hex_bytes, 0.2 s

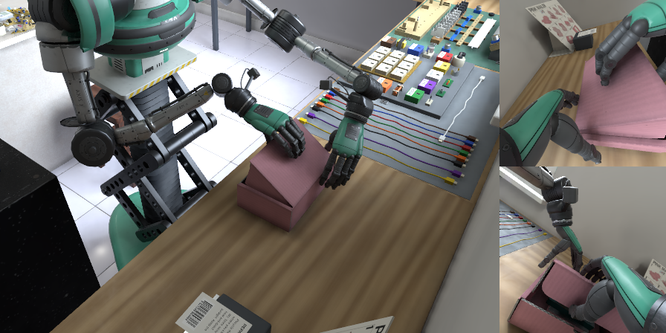R 107 658 808, 38 91 -13, 77 -39 -50, 61, tips 15 8 124, 21 84 126, 4 84 125, -12 83 121, -27 85 109. L 209 713 805, -31 95 8, 15 -3 99, 96, tips 15 12 123, 21 -107 124, 4 -106 125, -13 -107 122, -28 -104 102. Base. Camera 1535, 1 67 75, 100 -2 0

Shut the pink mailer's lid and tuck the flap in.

7FD7B583A8DE8067F98528098578008007E17FF8008008008007C88008017C6800800800800800800800017800800800800800800800800800800800800800800800800800800
